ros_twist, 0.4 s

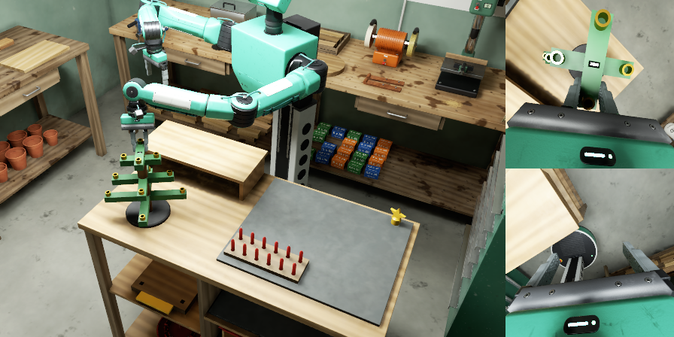R 462 -281 316, 0 0 -100, 0 -100 0, 110. L 772 63 284, 19 25 -95, 80 -59 1, 29. Base. Camera 1455 1348 1319, -54 -56 -62, -73 68 2

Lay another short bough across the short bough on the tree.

right_twist: {linear: {x: 0.000, y: 0.000, z: 0.000}, angular: {x: 0.00, y: 0.00, z: 0.00}}
right_gripper: {position: 0.110}
left_twist: {linear: {x: 0.000, y: -0.002, z: -0.029}, angular: {x: 0.00, y: 0.00, z: 0.00}}
left_gripper: {position: 0.020}
cmd_vel: {linear: {x: 0.000, y: 0.000}, angular: {z: 0.000}}
